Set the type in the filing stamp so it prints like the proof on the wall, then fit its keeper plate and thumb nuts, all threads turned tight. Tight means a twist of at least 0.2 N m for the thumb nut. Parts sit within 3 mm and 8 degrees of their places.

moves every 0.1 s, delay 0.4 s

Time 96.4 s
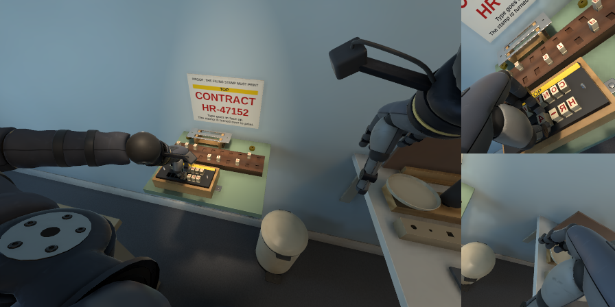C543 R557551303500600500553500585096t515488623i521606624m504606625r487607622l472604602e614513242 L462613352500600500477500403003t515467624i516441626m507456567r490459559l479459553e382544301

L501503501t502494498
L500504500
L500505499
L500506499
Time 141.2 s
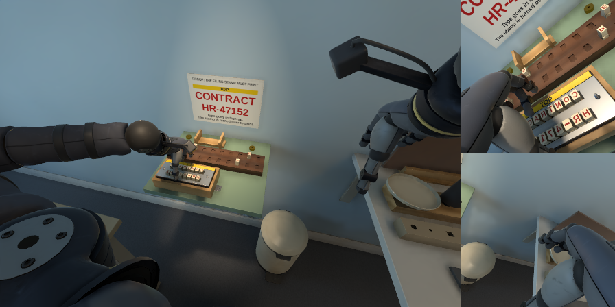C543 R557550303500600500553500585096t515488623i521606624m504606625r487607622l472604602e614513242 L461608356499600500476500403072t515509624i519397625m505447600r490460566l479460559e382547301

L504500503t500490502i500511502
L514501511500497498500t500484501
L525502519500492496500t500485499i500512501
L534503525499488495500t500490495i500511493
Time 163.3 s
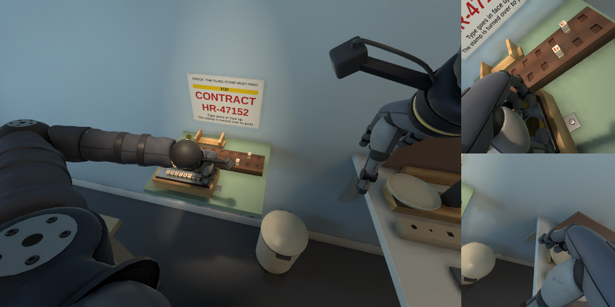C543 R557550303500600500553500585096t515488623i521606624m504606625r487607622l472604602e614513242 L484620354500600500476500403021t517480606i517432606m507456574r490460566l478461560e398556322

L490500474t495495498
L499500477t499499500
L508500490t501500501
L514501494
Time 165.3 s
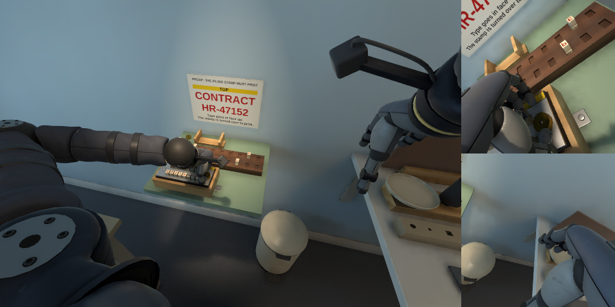C543 R557550303500600500553500585096t515488623i521606624m504606625r487607622l472604602e614513243 L479619356500600500477500403023t519481608i517428608m507456574r490460566l478461560e394554320

L515501492
L514500486i501507498
L512500485i501509498
L508500503i502512497
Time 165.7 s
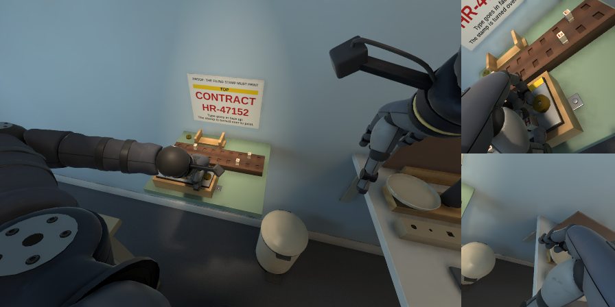C543 R557550303500600500553500585096t515488623i521606624m504606625r487607622l472604602e614513242 L478619348500600501477501403022t515477605i516424608m507456574r490460566l478461560e393554317

L503499525i502513497
L500499528i500502500
L497501517i499497501
L493501509
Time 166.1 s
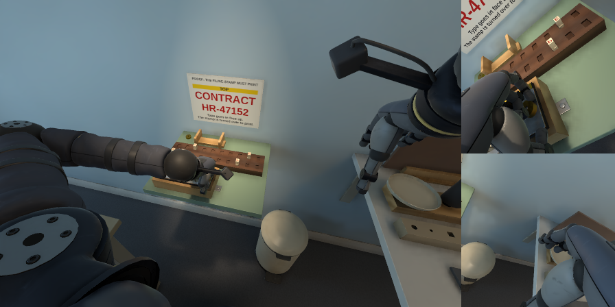C543 R557551303500600500553500585096t515488623i521606624m504606625r487607622l472604602e614513242 L483619345500600501477501403025t517478606i516421609m507456574r490460566l478461560e397556321

L489500504
L489500497i500499500
L490500491t495498499i500499500
L494500492t497498500
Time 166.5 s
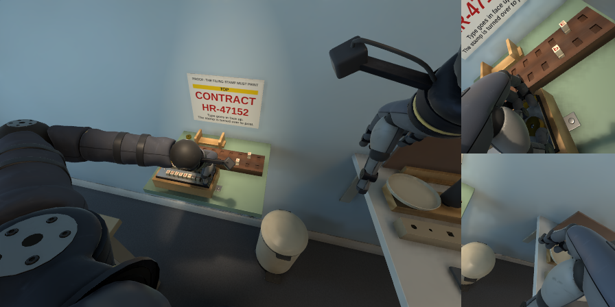C543 R557550303500600500553500585096t515488623i521606624m504606625r487607622l472604602e614513242 L484619354500600500477500403020t517479606i517431607m507456574r490460566l478461560e398556322

Lt499500500
hold
Lt501501500
L500500500500498500500
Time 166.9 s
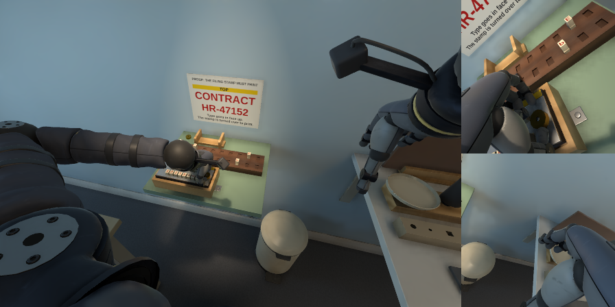C543 R557550303500600500553500585096t515488623i521606624m504606625r487607622l472604602e614513242 L480619353500600500477500403021t517478606i517428607m507456574r490460566l478461560e395555319

L500501500500489500500
L502502500500479500500e518504518
L503501500500475500500
L501500501500476501500
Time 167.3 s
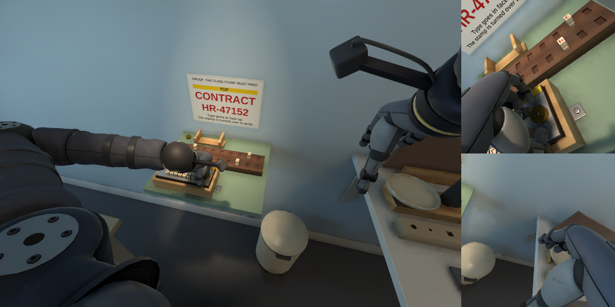C543 R557550303500600500553500585096t515488623i521606624m504606625r487607622l472604602e614513242 L479619352500600500477500403021t516478606i517428607m507456574r490460566l478461560e394554319

L500500500500485501500
hold
hold
hold
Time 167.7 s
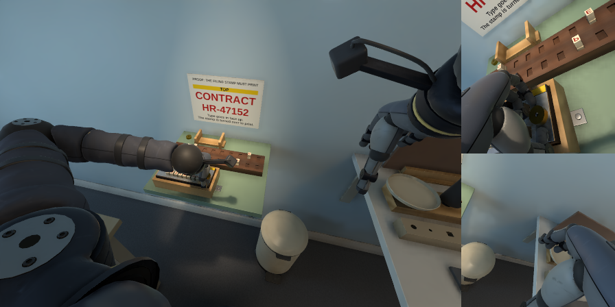C543 R557550303500600500553500585096t515488623i521606624m504606625r487607622l472604602e614513242 L480620352501600500503500400021t517478606i517428607m507456574r490460566l478461560e401556325

Lt500499500i500501500
Lt500495500i500505500
hold
Li500505500
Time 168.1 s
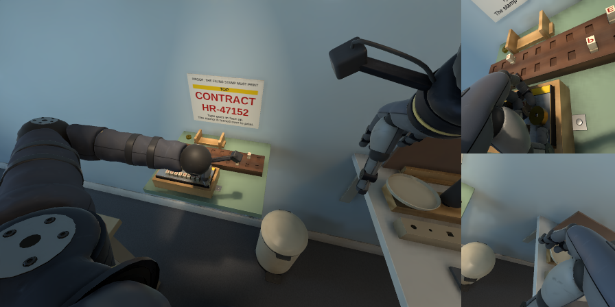C543 R557551303500600500553500585096t515488623i521606624m504606625r487607622l472604602e614513242 L480620352500600501517501401021t517478606i517428607m507456574r490460566l478461560e404558327

Li500505500
Lt500499500i500505500
Lt501498500i500499500
Lt500501500i500501500
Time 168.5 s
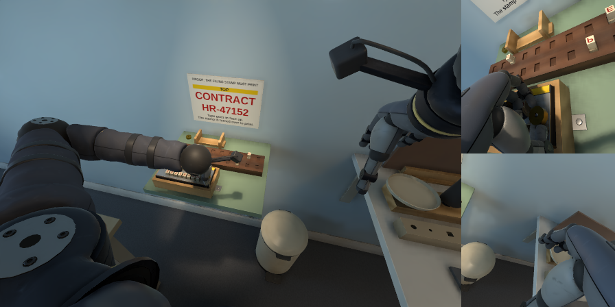C543 R557551303500600500553500585096t515488623i521606624m504606625r487607622l472604602e614513242 L480620352500600500516501401015t517474606i517432608m507456574r490460566l478461560e404558327

Lt501491496i502510495m500500498r500500498l501499498
Lt502482492i504519490m500500497r500500497
Lm500500497l501499497
Lt501482492m500500497r500500497
Lt501480490i500519488m500500497r500500497l501500498
